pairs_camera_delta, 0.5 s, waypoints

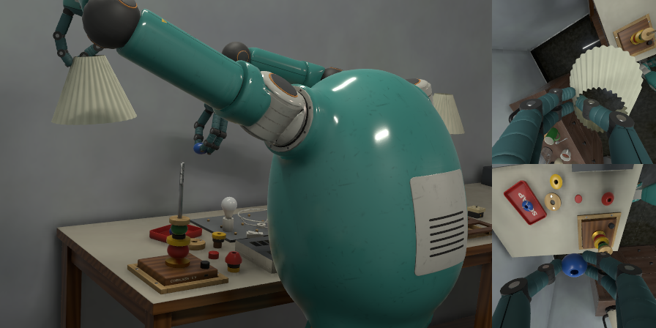R -106 -47 1792, -35 94 1, 53 21 -82, 28, tips 0 -24 146, 12 20 147, -12 22 147. L -341 -207 1432, -28 95 16, 96 26 14, 0, tips 0 9 145, 12 -6 146, -12 -6 146. Base. Camera 601, 7 -98 -19

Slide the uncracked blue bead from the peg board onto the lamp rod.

R: position x=-21 y=-15 z=-106 rotation rx=+0.5 ry=-11.2 rz=-2.5 grip=-15 thumb thumb_x=+0 thumb_y=+9 thumb_z=-3 index index_x=+0 index_y=-6 index_z=-2 middle middle_x=+0 middle_y=-7 middle_z=-2 | L: position x=+0 y=+0 z=+0 thumb thumb_x=+0 thumb_y=-7 thumb_z=-3 index index_x=+0 index_y=+7 index_z=-3 middle middle_x=+0 middle_y=+4 middle_z=-2 | base forward=+0 left=+0 turn_left=+0.0
